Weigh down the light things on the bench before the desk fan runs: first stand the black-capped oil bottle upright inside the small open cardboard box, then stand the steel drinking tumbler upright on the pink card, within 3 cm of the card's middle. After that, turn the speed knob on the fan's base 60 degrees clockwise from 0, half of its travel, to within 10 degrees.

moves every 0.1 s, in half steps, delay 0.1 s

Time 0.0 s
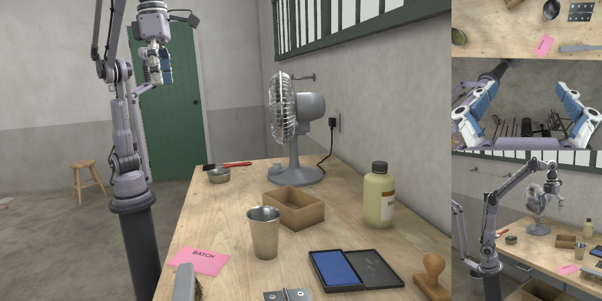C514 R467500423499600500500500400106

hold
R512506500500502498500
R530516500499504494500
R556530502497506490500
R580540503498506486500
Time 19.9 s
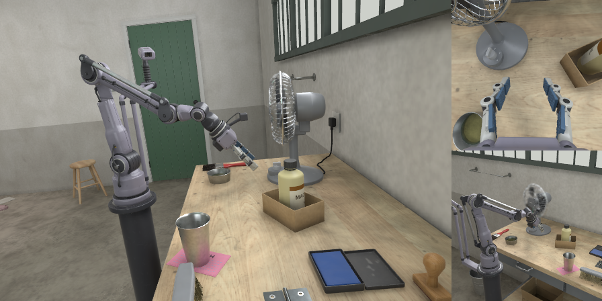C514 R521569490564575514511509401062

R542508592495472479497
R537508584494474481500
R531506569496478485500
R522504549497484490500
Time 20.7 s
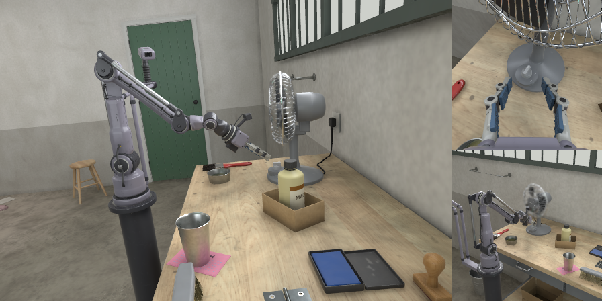C514 R531572512572564526534500406059

hold
R512510504
R523520507
R533528512
R534532515
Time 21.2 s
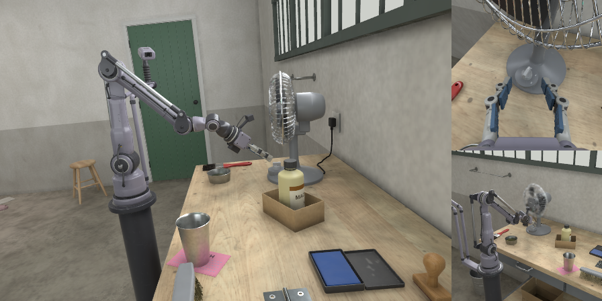C514 R533574513572564527534500406059

R533530512
R527524510
R521520507
R517516506
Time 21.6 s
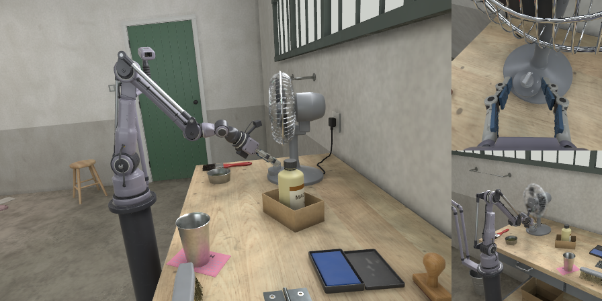C514 R540580515572564526534500406059

R513514506
R512510504
hold
hold
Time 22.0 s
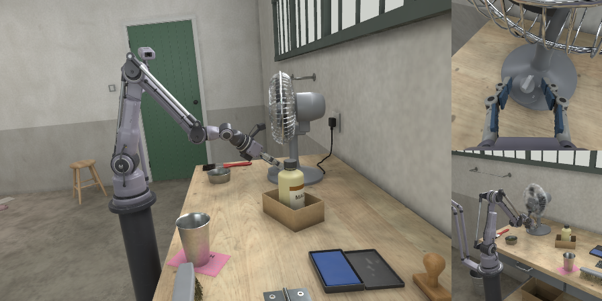C514 R543583517572564526534500406059

R500500500500500500460
R500500500500500500460
R500500500500500500460
R500500500500500500460
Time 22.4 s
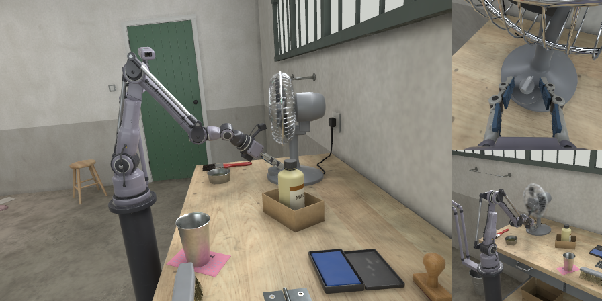C514 R544583517572564526534500406039

hold
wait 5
R500500500500506502500
R500500500500516502500
R500500500500524500500
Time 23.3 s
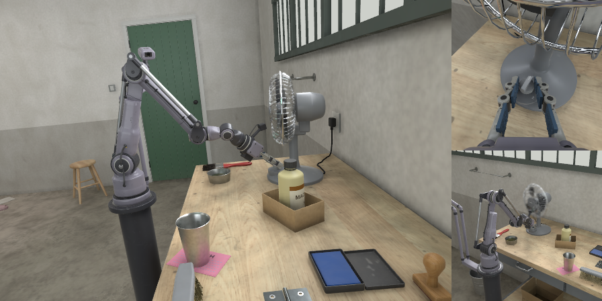C514 R544583517572564525533500405030

R500500502500530500500
R500502502500534500500
R500502502500534500500
R500502502500534502500
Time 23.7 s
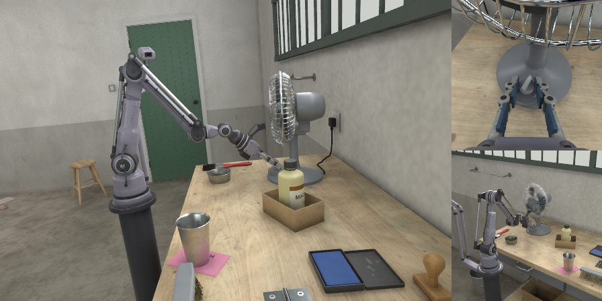C514 R544583517576564509511500401030

R500502502502534502500
R500504502502534502500
R500504502502534502500
R500504502502534502500
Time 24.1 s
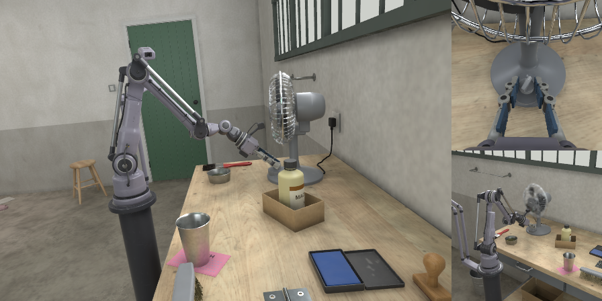C514 R544583517576564489485500401030

R500504502502534502500
R500504502502536502500
R500504502502536502500
R500504502502534502500
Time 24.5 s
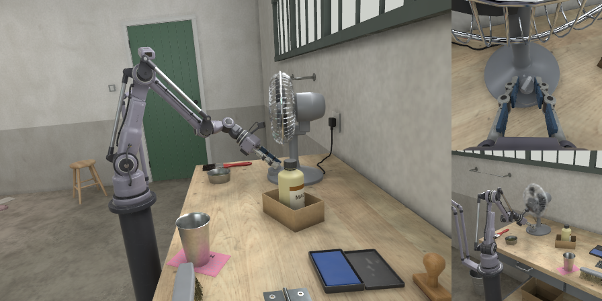C514 R544582517571564469460500408030

R500504502502534502500
R500506500502528502500
R500506500502520502500
hold
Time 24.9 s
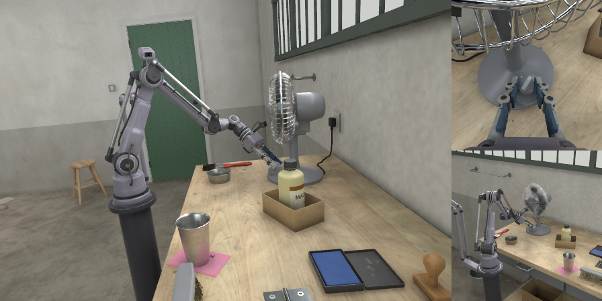C514 R544582518561564453439500420030

hold
hold
hold
hold
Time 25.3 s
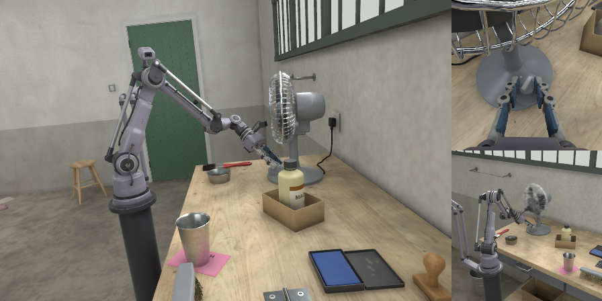C514 R544582518559564451436500423030

hold
hold
hold
hold
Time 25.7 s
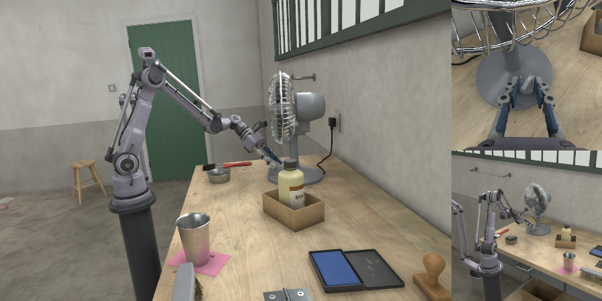C514 R544582518559564451436500423030

hold
hold
hold
hold
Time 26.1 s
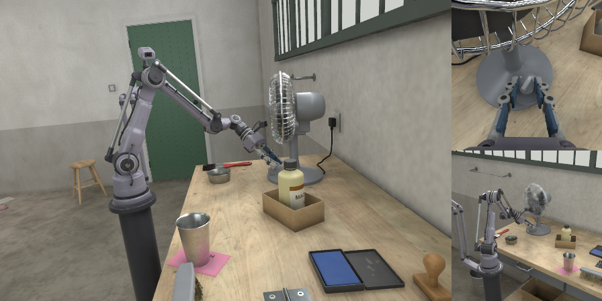C514 R544582518559564451436500423030

hold
R500500500500500500500
hold
hold
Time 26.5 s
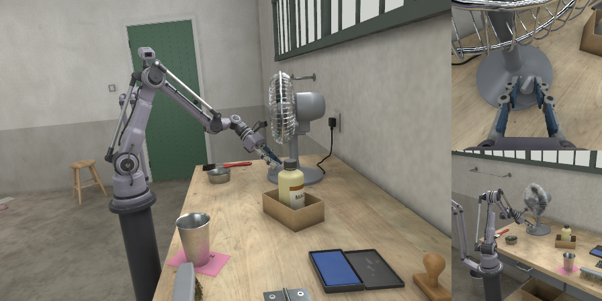C514 R544582518559564451436500423030

hold
R500500500500500500524
hold
hold
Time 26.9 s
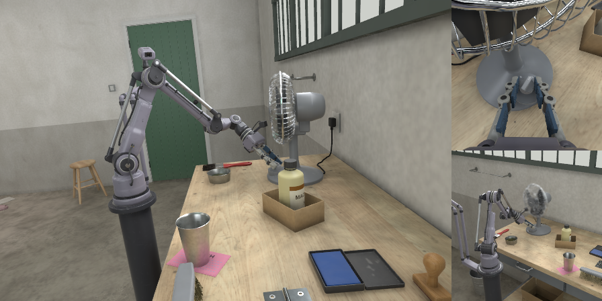C514 R544582518559564451436500423030

hold
hold
hold
hold
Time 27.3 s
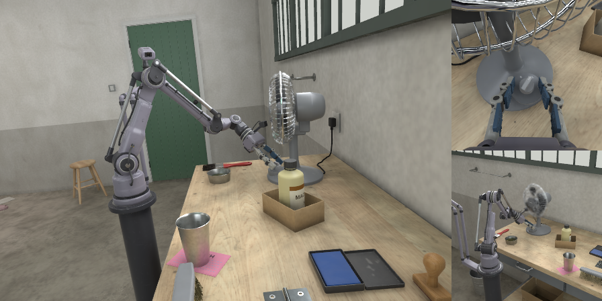C514 R544582518559564451436500423054

hold
R496498503
R487488510502500502500
R473474523502500502521
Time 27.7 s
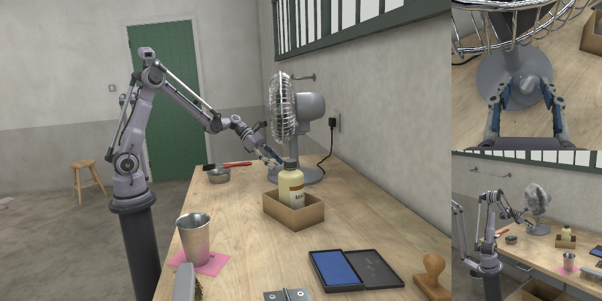C514 R544582518559564451436500423054

R457458535
R448446543500500500540
R450446542500500500540
R457452537498500500540
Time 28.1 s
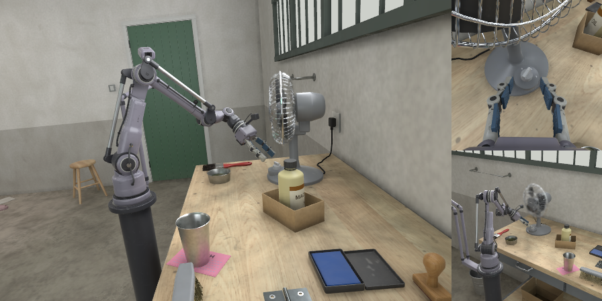C514 R535574525559565451436500423054

R468464528498500500540
R479478517500500500540
R491490507500500500526
R498498502
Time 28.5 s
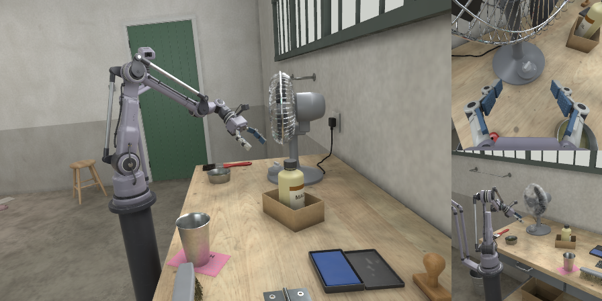C514 R528566531559564451436500423100

hold
R500500500
hold
hold
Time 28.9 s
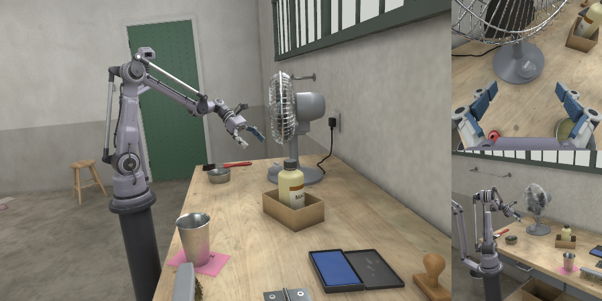C514 R528565531559564451436500423106

hold
hold
hold
hold
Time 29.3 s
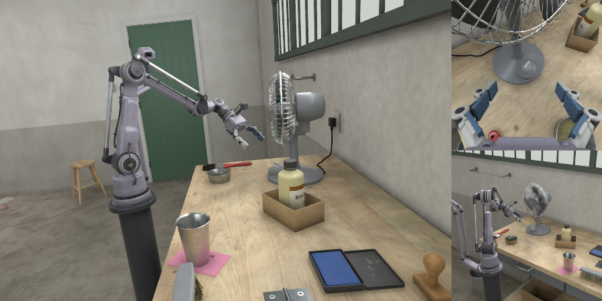C514 R528565531559564451436500423106

hold
hold
hold
hold
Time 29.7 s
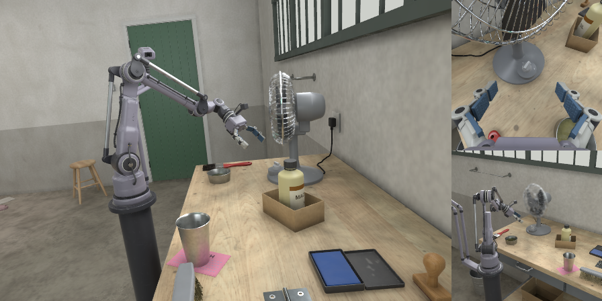C514 R528565531559564451436500423106

hold
hold
hold
hold
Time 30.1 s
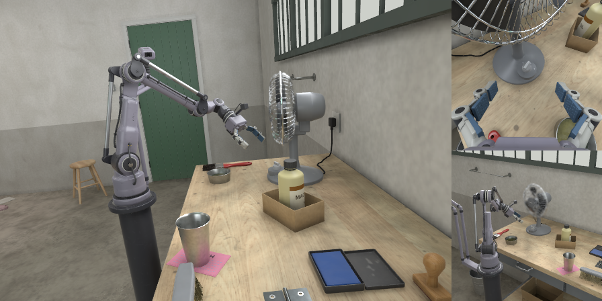C514 R528565531559564451436500423106

hold
hold
hold
hold
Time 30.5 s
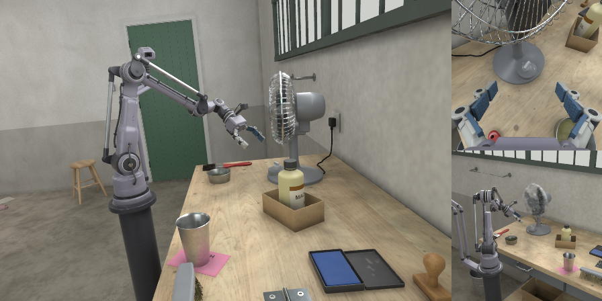C514 R528565531559564451436500423106

hold
hold
hold
hold
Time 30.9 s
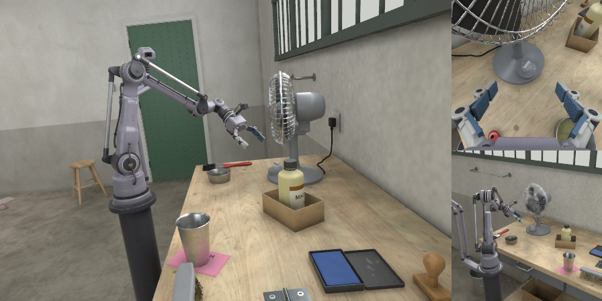C514 R528565531559564451436500423106

hold
hold
hold
hold
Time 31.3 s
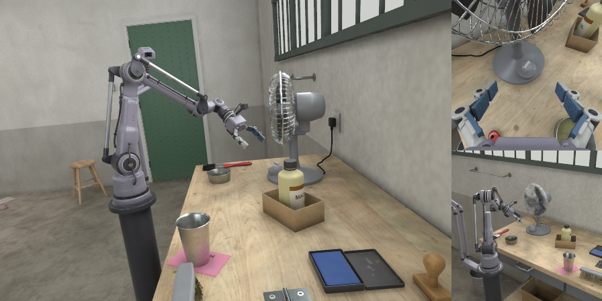C514 R528565531559564451436500423106

hold
hold
hold
hold
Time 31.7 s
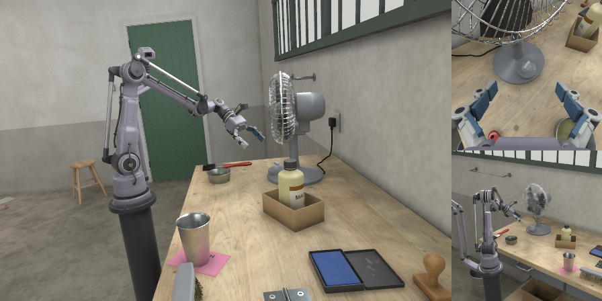C514 R528565531559564451436500423106

hold
hold
hold
hold
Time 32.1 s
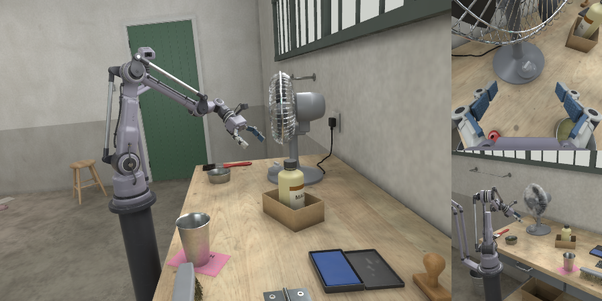C514 R528565531559564451436500423106

done
